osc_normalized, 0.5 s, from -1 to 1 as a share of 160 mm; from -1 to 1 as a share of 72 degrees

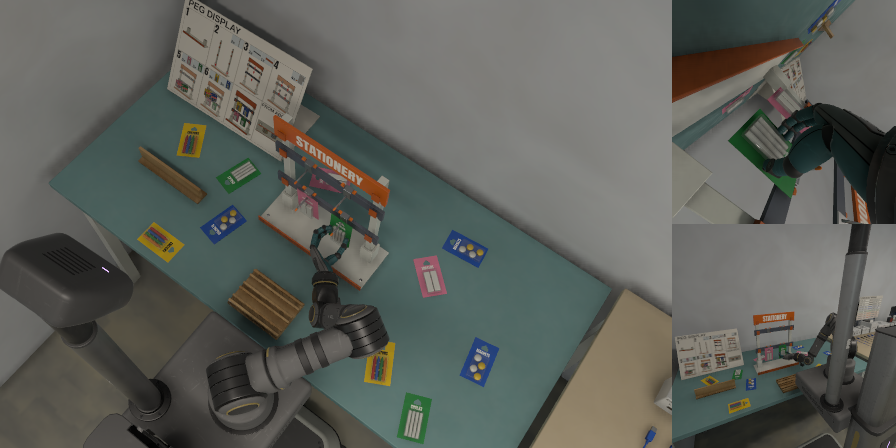R 524 89 869, 100 -1 1, 1 100 -1, 39, tips 12 13 104, 20 65 105, 5 65 105. Base. Camera -96 -290 2453, 37 23 -90, 59 -80 4

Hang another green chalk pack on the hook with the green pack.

[-0.384, -0.195, -0.034, -0.345, -0.083, 0.304, -0.21, 0.000, -0.040, 0.000, 0.000, 0.033, 0.001, 0.000, 0.030, 0.005, 0.000, 0.000, 0.000]
